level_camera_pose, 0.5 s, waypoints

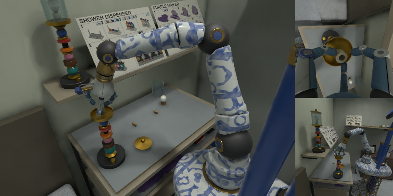R -215 426 610, -33 93 15, -12 -19 97, 40, tips 0 -29 133, 24 14 133, -24 14 133. Base. Camera 734, -3 54 84, 100 5 0
R446606403467593515488481597040t500500500i500500500m500500500 B500500500

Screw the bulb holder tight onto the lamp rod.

R448608402497600502484497599040t500499500i501500500
